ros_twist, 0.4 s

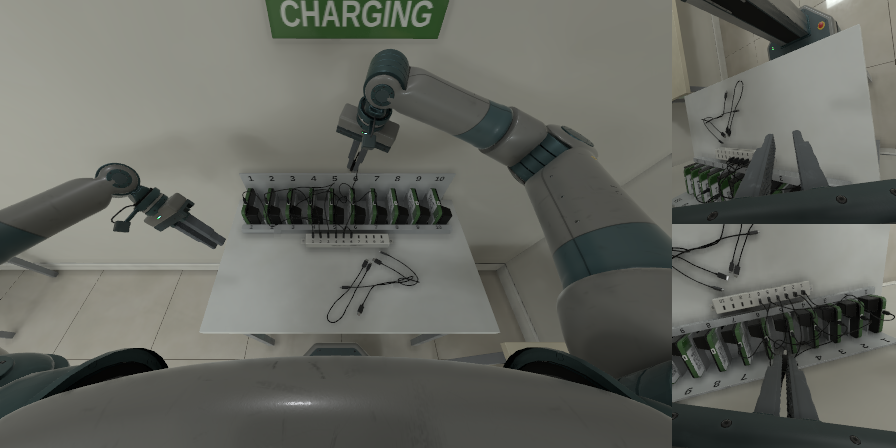R 622 -49 368, 25 15 -96, 30 93 22, 8. L 454 353 221, -15 -55 -82, 0 83 -55, 27. Base. Head 0 56. Camera 127 2 804, 56 0 -83, 0 -100 0

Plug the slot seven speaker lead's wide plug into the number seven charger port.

right_twist: {linear: {x: 0.057, y: -0.039, z: -0.130}, angular: {x: -0.28, y: -0.54, z: 0.24}}
right_gripper: {position: 0.000}
left_twist: {linear: {x: 0.000, y: 0.000, z: 0.000}, angular: {x: 0.00, y: 0.00, z: 0.00}}
left_gripper: {position: 0.027}
cmd_vel: {linear: {x: 0.000, y: 0.000}, angular: {z: 0.000}}
head: {pan: 0.00, tilt: 0.00}
